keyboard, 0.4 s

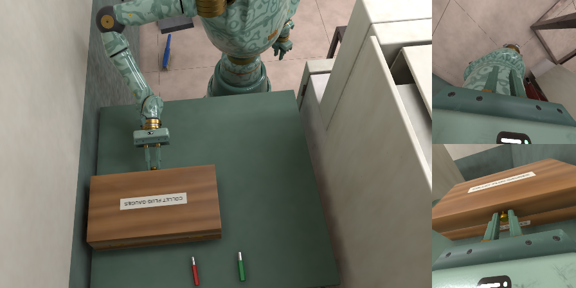R -225 1143 573, 10 28 -95, -100 1 -10, 19. L 281 1521 1378, 0 100 1, 63 1 -78, 24. Base. Camera 2086, -2 87 50, 100 2 0

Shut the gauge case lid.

R> f2 w1 z19
